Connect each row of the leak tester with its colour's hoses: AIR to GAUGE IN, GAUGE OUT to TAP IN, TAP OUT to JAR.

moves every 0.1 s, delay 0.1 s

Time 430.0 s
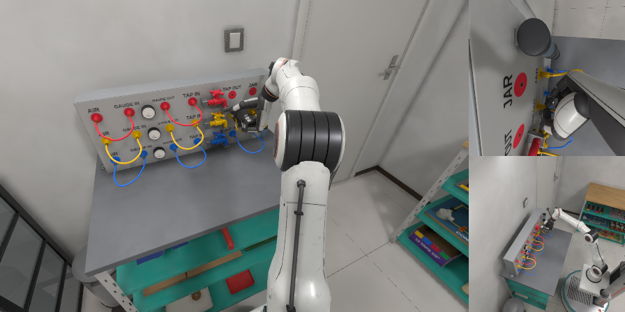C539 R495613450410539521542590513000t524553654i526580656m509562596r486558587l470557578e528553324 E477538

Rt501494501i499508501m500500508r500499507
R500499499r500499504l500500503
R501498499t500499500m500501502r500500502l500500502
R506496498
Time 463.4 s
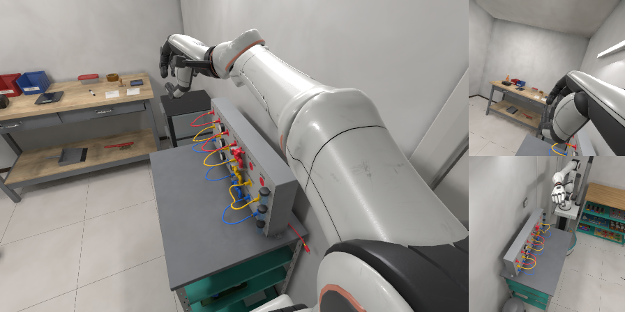C539 R450557401440574531467442575010t524544654i525589656m509562605r486557594l469556584e525536258 E477538

R501499499
R501498499
hold
hold
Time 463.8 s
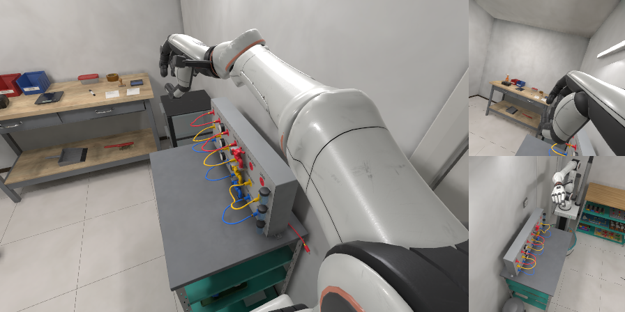C539 R450556400440574531467442575011t524543655i525590656m509561606r486557594l469556585e525536258 E477538

hold
B500501499
B499505494
B497510488
B495515481
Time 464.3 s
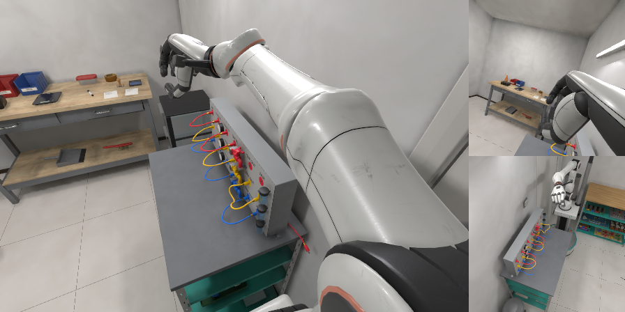C539 R450557400440574530467442575011t524543655i525590656m509561606r486557594l469556585e525536257 E477538

B494519474
B493524468
B491529462
B490534456
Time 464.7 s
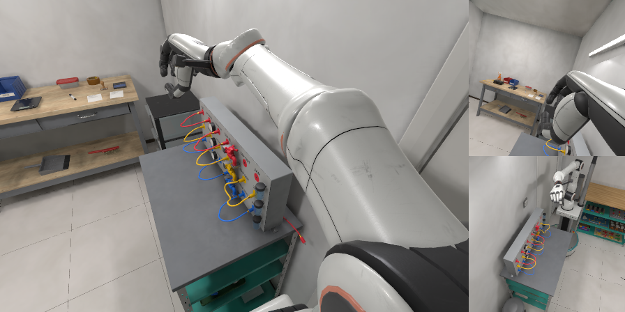C539 R450557400440574530467442575011t524543655i525590656m509561606r486557594l469556585e525536257 E477538

B489539450
B488542445
B488546440
B487550435
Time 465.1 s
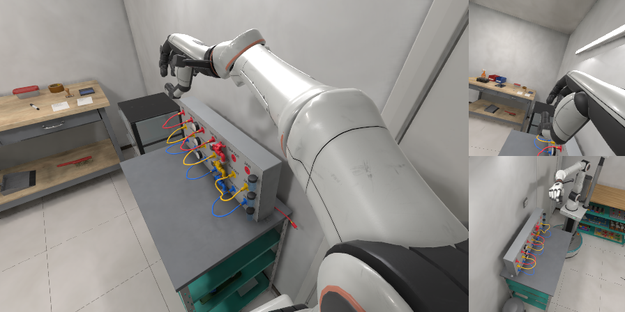C539 R450556400440574531467442575011t524543655i525590656m509561606r486557594l469556585e525536258 E477538

B486553432
R500500500 B485556427
B485558424
B485561420
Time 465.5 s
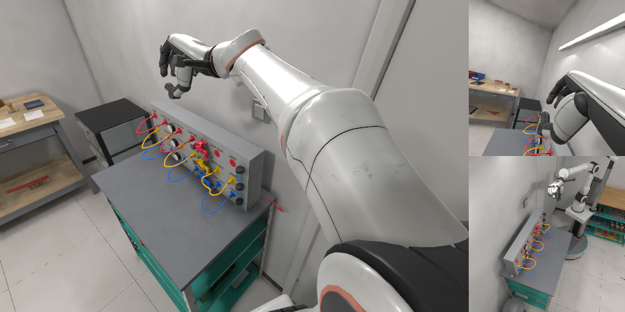C539 R450557401440574531467442575011t524543655i525590656m509561606r486557594l469556585e525536258 E477538

B485561420
B485563418
B484565416
B484565416
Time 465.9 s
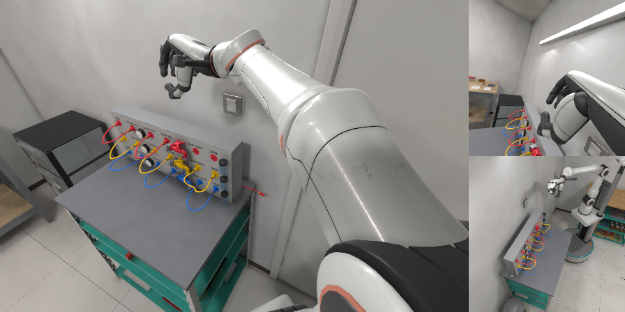C539 R450557400440574530467442575011t524543655i525590656m509561606r486557594l469556585e525536258 E477538

B484565415
B484565416
B484565416
B484564417
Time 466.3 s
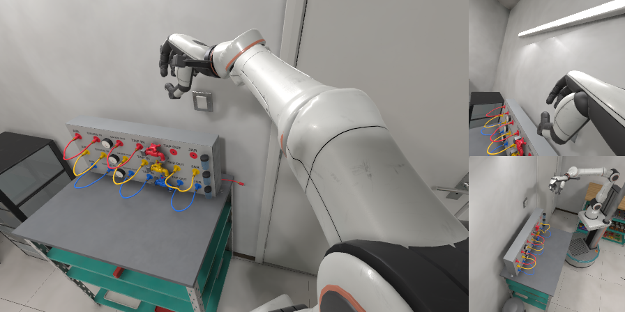C539 R450556401440574530467442575011t524543655i525590656m509561606r486557594l469556585e525536258 E477538

B485561420
B485560421
B485558424
B486555429
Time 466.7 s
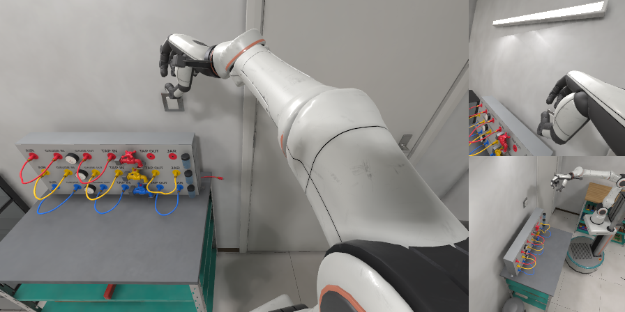C539 R450556401440574530467442575011t524543655i525590656m509561606r486557594l469556585e526536258 E477538

B486553431
B487549436
B488546440
B489541446
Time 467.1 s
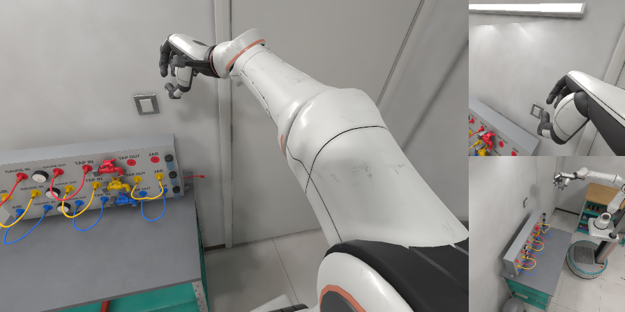C539 R450556401440574531467442575011t524543655i525590656m509561606r486557594l469556585e526536258 E477538

B489537451
B490533456
B492528463
B493524469
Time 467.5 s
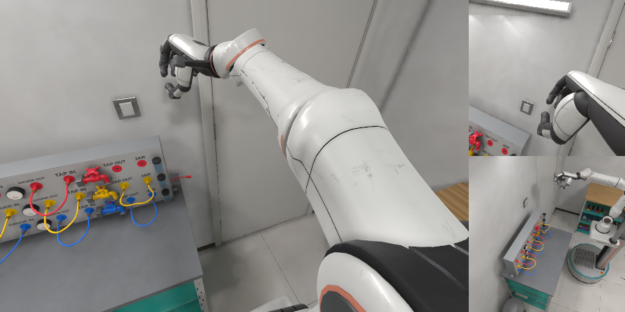C539 R451556401440574531467442575011t524543655i525590656m509561606r486557594l469556585e526536258 E477538

B494519474
B495515480
B497509488
hold
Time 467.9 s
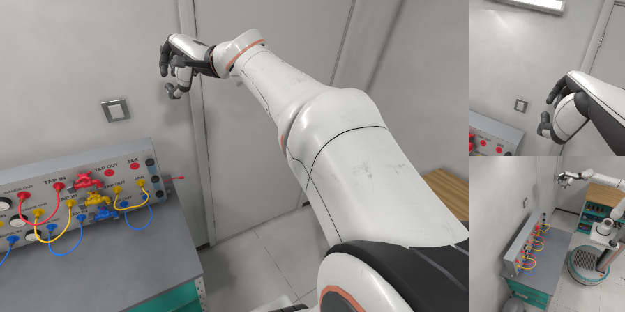C539 R451556401440574531467442575011t524543655i525590656m509561606r486557594l469556585e526536258 E477538

hold
hold
hold
hold
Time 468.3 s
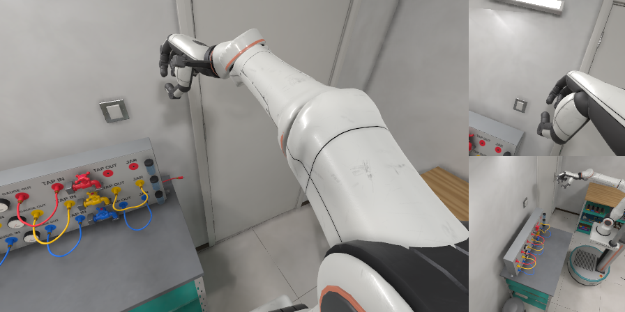C539 R450557400440574531467442575011t524543655i525590656m509561606r486557594l469556585e525536258 E477538

B500503500
B499513500
B498528500
B497542499
B496551499
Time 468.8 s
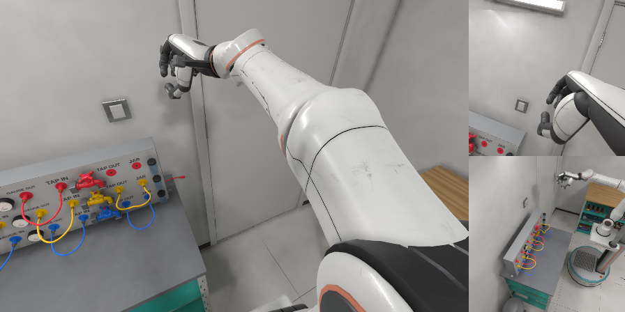C539 R450557400440574530467442575011t524543655i525590656m509561606r486557594l469556585e522536256 E477538

B496555500
B497550500
B497541499
B498527499
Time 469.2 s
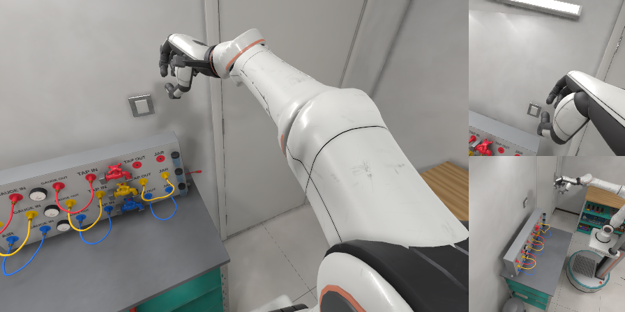C539 R451556401440574531467442575011t524543655i525590656m509561606r486557594l469556585e525536257 E477538

hold
hold
hold
hold
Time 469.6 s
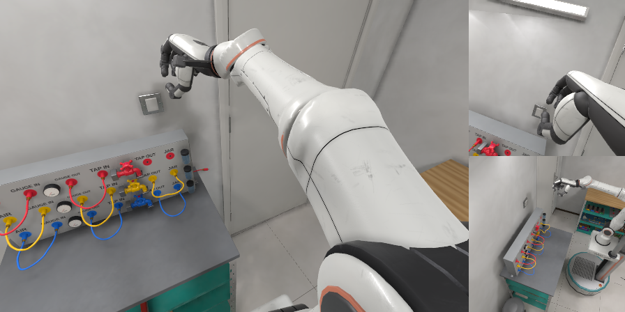C539 R451557401440574531467442575011t524543655i525590656m509561606r486557594l469556585e525536258 E477538

hold
hold
hold
hold
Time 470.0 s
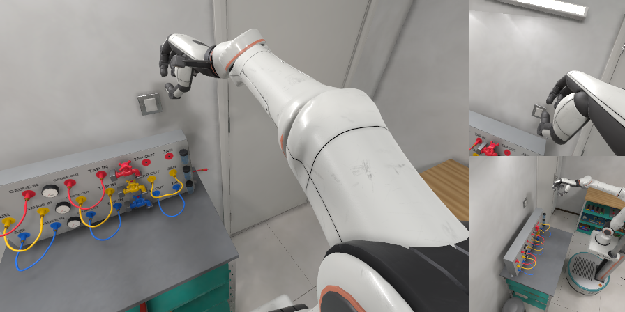C539 R450557400440574531467442575011t524543655i525590656m509561606r486557594l469556585e525536258 E477538

R501501500
R501505500e500505500
R501510500e500511500
R500515499e500517500
R500519499e500520500
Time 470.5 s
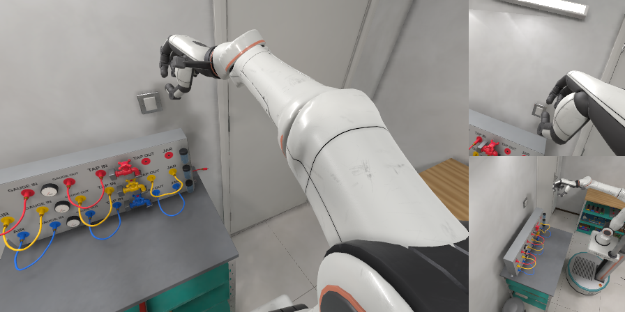C539 R451557401440574531467442575011t524543655i525590656m509561606r486557594l469556585e525537258 E477538

R501524499e500521500
R501525500e500521500
R501522500e500521500
R500521500e500521500
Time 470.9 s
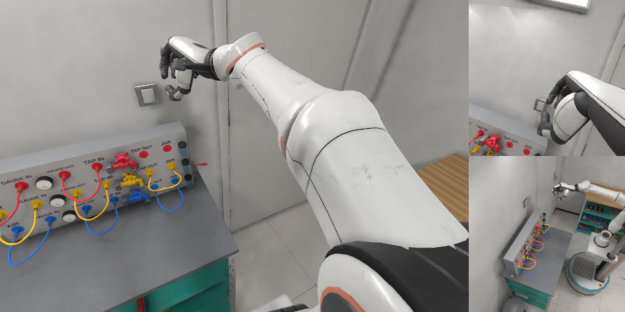C539 R450558401440574531467442575011t524543655i525590656m509561606r486557594l469556585e525537258 E477538

R501520499e500521500
R501520499e500521500
R501521500e500521500
R500521500e500521500
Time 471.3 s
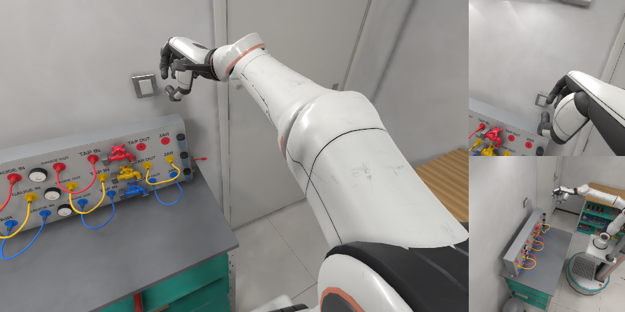C539 R450558400440574531467442575011t524543655i525590656m509561606r486557594l469556585e525537258 E477538

R500520500e500521500
R501519499e500521500
R501520499e500521500
R501520500e500521500
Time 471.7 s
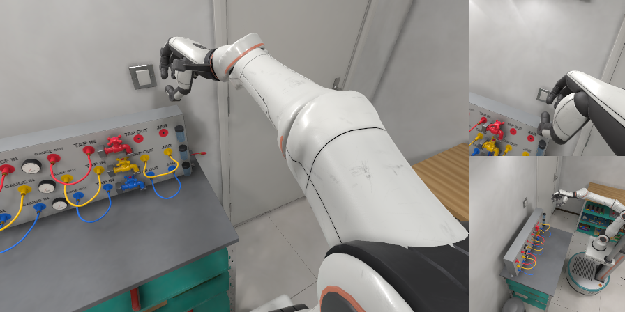C539 R450558400440574531467442575011t524543655i525590656m509561606r486557594l469556585e525537258 E477538

R501521500e500521500
R501520500e500521500
R500520499e500521500
R500521500e500521500
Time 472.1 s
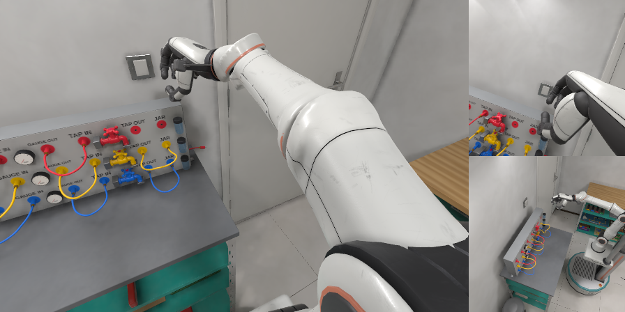C539 R451558401440574531467442575011t524543655i525590656m509561606r486557594l469556585e525537258 E477538

R501520500e500521500
R501517500e500521500
R501511499e500518500
R500505499e500510500
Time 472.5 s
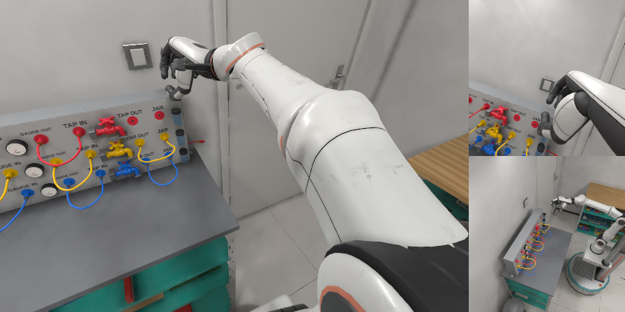C539 R450557401440574531467442575011t524543655i525590656m509561606r486557594l469556585e525537258 E477538

hold
hold
hold
hold
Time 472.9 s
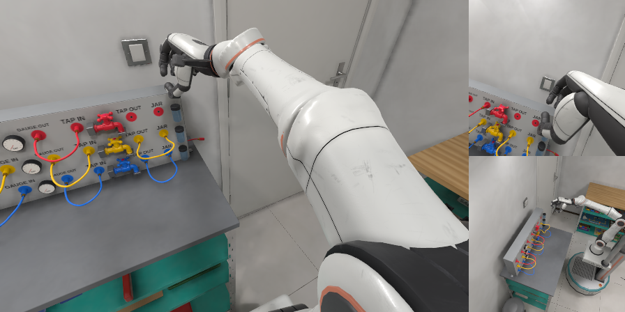C539 R450556400440574531467442575011t524543655i525590656m509561606r486557594l469556585e525536258 E477538

R502502502
R504510509499500501500
R507520518499499502500
R510532528499498503500
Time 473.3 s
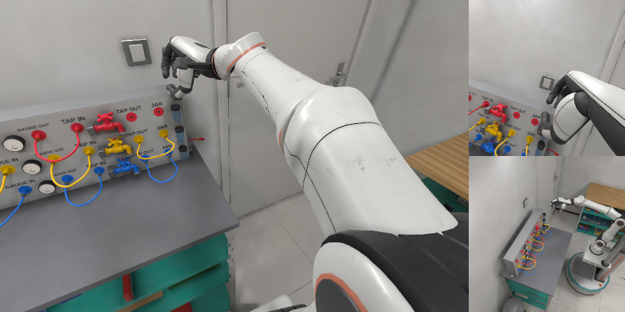C539 R452561404439574530467443575011t524543655i525590656m509561606r486557594l469556585e524536262 E477538

R513539534498498504500
R515543537498498505500
R516545538499499506500
R513548538500499507500
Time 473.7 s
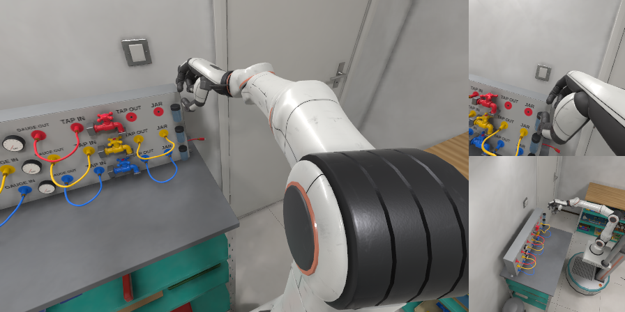C539 R457579420434570526469443576011t524543655i525590656m509561606r486557594l469556585e522535280 E477538

R508549536501499507500
R502552534501499506500
R497553531501500506500
R498553531502500507500
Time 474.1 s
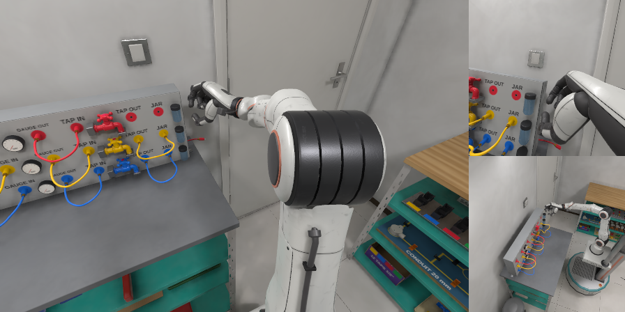C539 R458601435427564525472439575011t524543655i525590656m509561606r486557594l469556585e521541302 E477538

R503551532502501507500
R509550533503502507500
R512550533503502507500
R515550533503503508500
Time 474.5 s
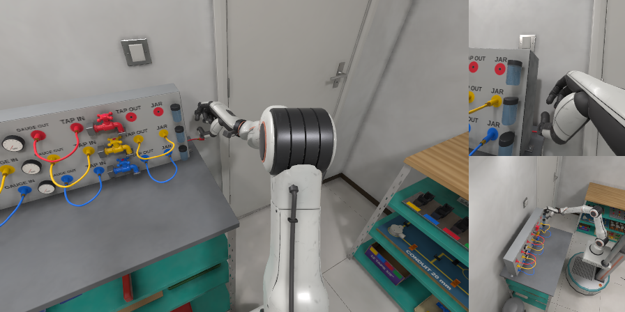C539 R461623449421555528479434573011t524543655i525590656m509561606r486557594l469556585e522553325 E477538

R515549532503503508500
R514546529503503507500
R513541526503503506500
R509535521503503505500
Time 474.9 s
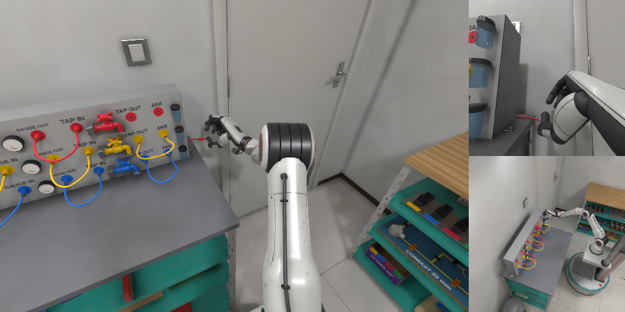C539 R467643463417546532489430570011t524543655i525590656m509561606r486557594l469556585e525572343 E477538

R505527516502503504500
R501519512502502503500
R498512508
R497505504
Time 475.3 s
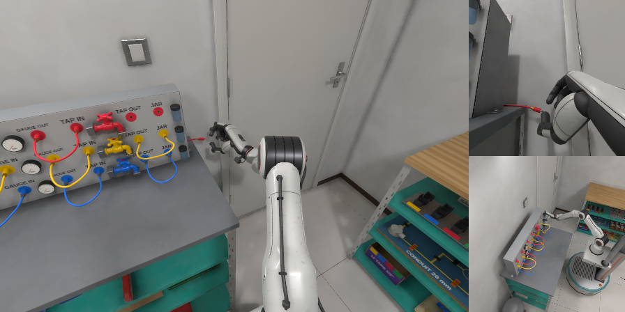C539 R468653469416541535493427569011t524543655i525590656m509561606r486557594l469556585e525583350 E477538

R498500501
hold
R500499499500501500500
hold
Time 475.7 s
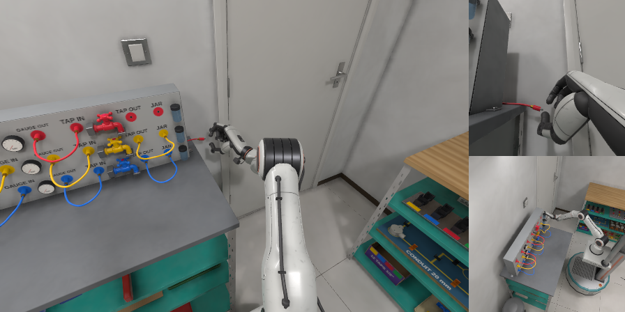C539 R468653469416541536494427569011t524543655i525590656m509561606r486557594l469556585e525583350 E477538

hold
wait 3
R500499498
hold
hold
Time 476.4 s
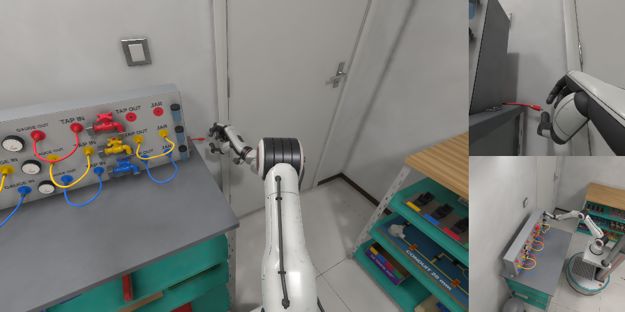C539 R468653469416541536494428569011t524543655i525590656m509561606r486557594l469556585e525583350 E477538

hold
R491498501502499500500
R482497502505499499500
R478498503506499499500
R480497503506500500500
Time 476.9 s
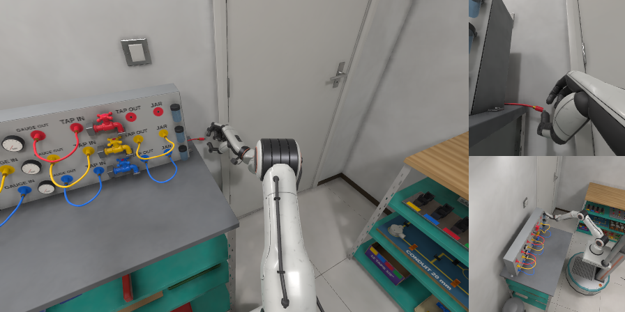C539 R463653470416540537492425565011t524543655i525590656m509561606r486557594l469556585e522585351 E477538

R484500504
R489502505
R493503505
R495502503
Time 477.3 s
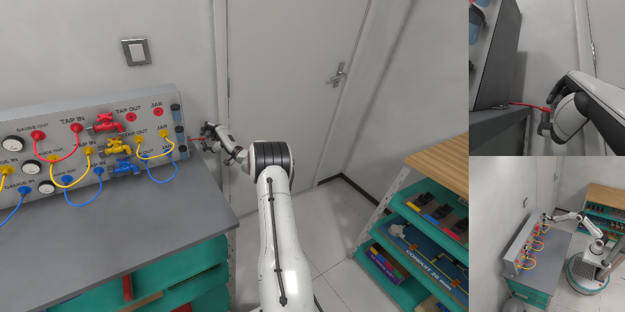C539 R456653472416539538492422562011t524543655i525590656m509561606r486557594l469556585e519589353 E477538

R498502502
R499501501
hold
hold
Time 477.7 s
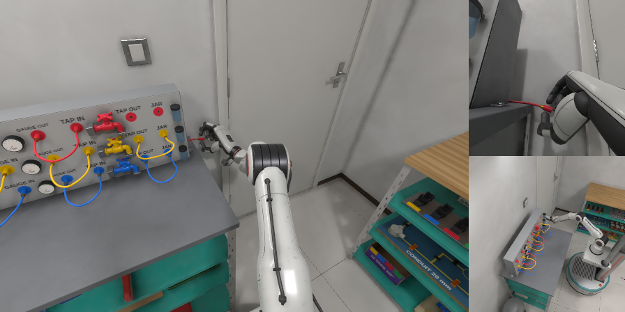C539 R455654473416539538492422562011t524543655i525590656m509561606r486557594l469556585e519590353 E477538

hold
Rt500505500i500498500
Rt500507500i500495500
hold
Ri500495500
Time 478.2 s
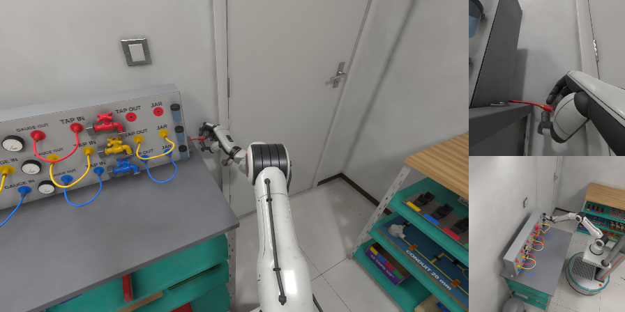C539 R455654473416539539493422562004t524548655i525587657m509561605r486557594l469556585e519590353 E477538

Rt500502500i500495500
Ri500495500
Rt500498500i500499500
Rt501503497i501496497m500500498r500500498l501500498
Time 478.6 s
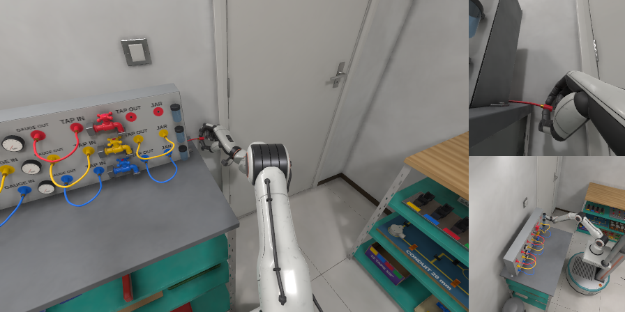C539 R455654473416539539493422562001t524550655i525583657m509561605r486557594l469556585e519590353 E477538

Rt502509495i502491495m500500495r500500496l501501496
Rt501513494i502488494r500500496
Ri502490495m500500495r500500496l501501496
Rt501512495i502489495m500500495r500500496l501501497
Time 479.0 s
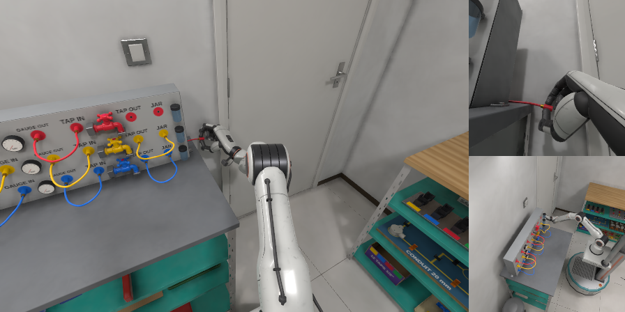C539 R455654473416539539493422562000t524552653i526581656m509561601r486557590l470557581e519590353 E477538

Rr500500496l501501497
Rm500500496r500501496l500501497
Rm500500496r500501496l500501497
R500497499
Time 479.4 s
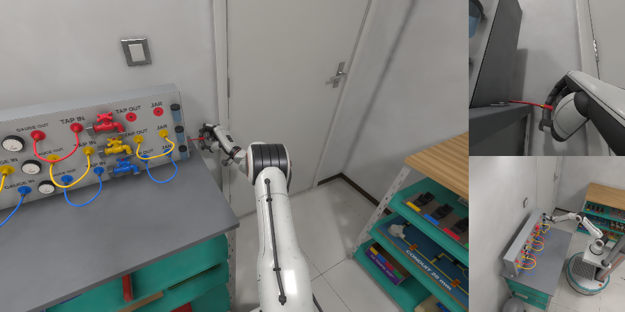C539 R455654473416539539493422562000t524552654i526581656m509562595r486557585l470558577e519590353 E477538

R503486499501500499500m500501496r499501496l500501497
R506472498
R509457496501500497500
R510450494500499495500m500502498r500502498l500500499
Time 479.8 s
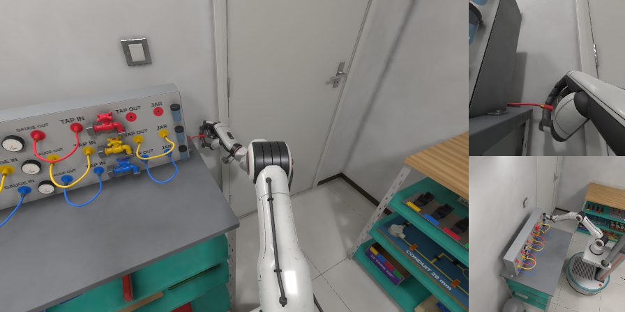C539 R457646473417539539492422561000t524552654i526581656m509562590r486558581l469559573e520582349 E477538

R510443493500499495500
R509441493500498494500
R506439494500497493500
R503438496499496493500
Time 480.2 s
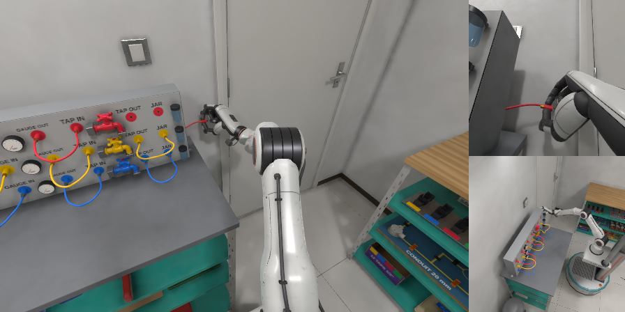C539 R461623471419546538484422561000t524552654i526581656m509564589r486560579l469559573e522567339 E477538

R500438497498496492500
R500439497498497491500
R504439491497497491500
R509442483496498490500
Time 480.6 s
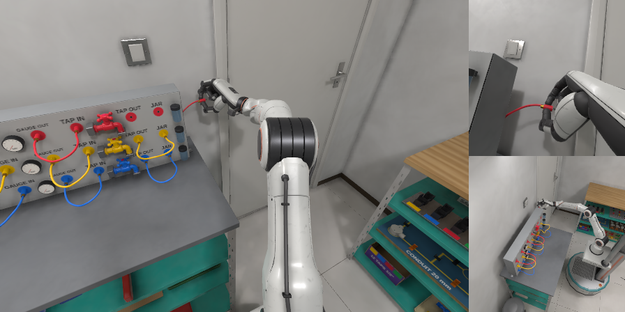C539 R462597470424556532472427562000t524552654i526581656m509564589r486560579l469559573e523558331 E477538

R516451472496500490500
R522459462496501491500
R525471455495501492500
R525479452494500492500
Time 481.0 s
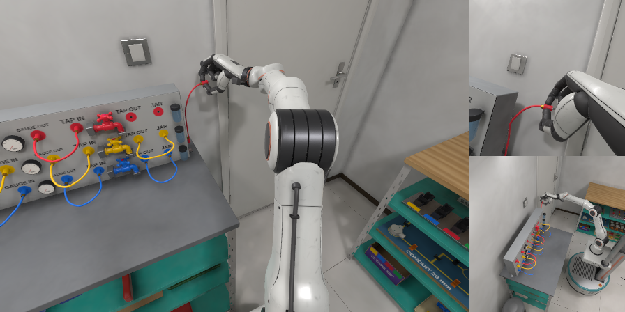C539 R470578457432568528463435566000t524552653i526581656m509564589r486560579l469559573e525546314 E477538

R525485449493500491500
R526488448493501491500
R527490447493501492500
R526490447492502492500
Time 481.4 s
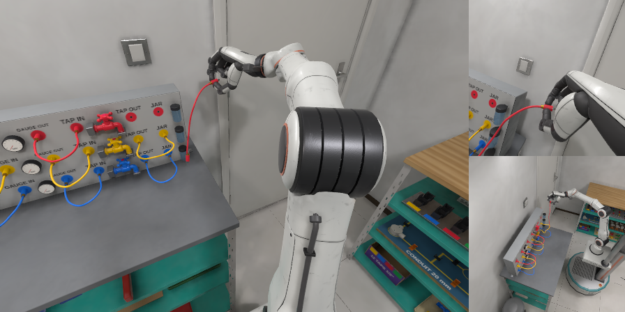C539 R482572435441577524458446572000t524552653i526581656m509564589r486560579l469559573e525538293 E477538

R523490447491503490500
R517490446490503488500
R502493445489504486500
R486497446489504484500t503511495r499501500
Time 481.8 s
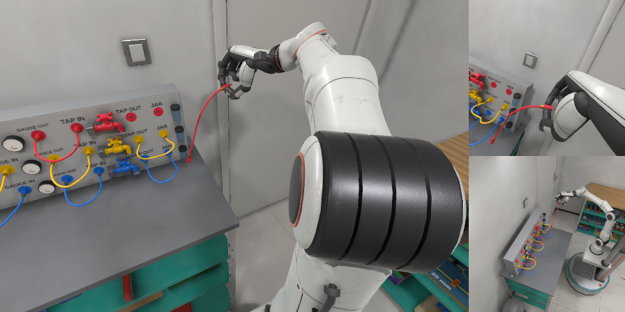C539 R491568412454587517456461581000t524552653i526581656m509564589r486560579l469559573e522535272 E477538

R469500454490503485500
R457503461491501487500
R450505466492500489500
R449505468493500491500
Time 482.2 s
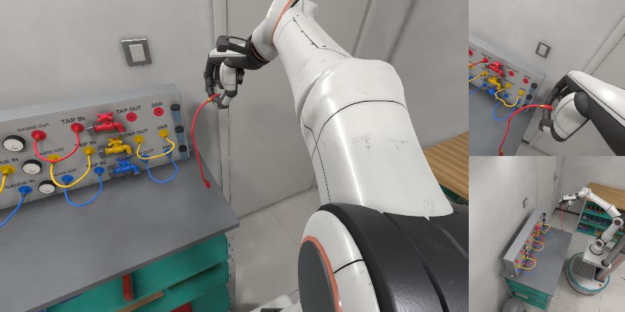C539 R478569393473596508454480587000t524552654i526581656m509564589r485560580l469559573e524536260 E477538

R448504469495500493500
R449504471496500495500
R449505472496500496500
R449506473496501496500
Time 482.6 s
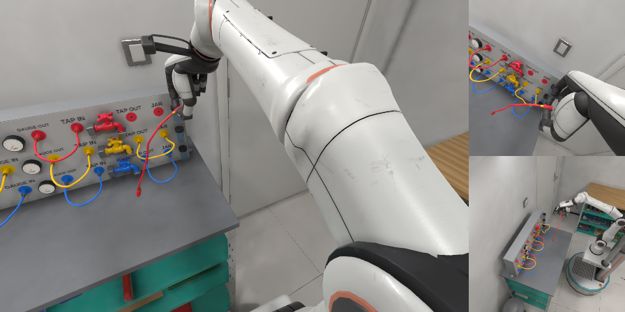C539 R456571379484599501453492588000t525552654i526581656m509564589r485561580l469559573e528536260 E477538

R448505474496501497500
R449504477497501497500
R453504481498501498500
R458504485499501499500
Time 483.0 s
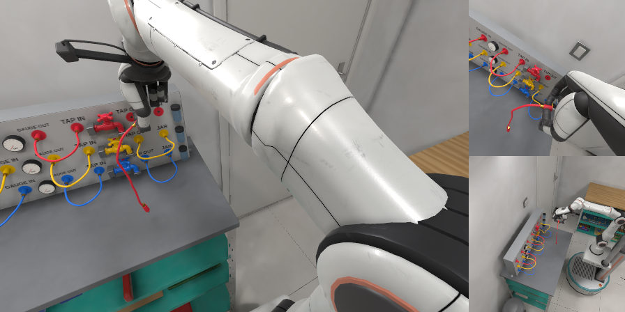C539 R433574368491600497455498589000t525552654i526581656m509564589r485561580l469559573e526535268 E477538

R467504489499500499500
R474503492
R486502495
R497500498
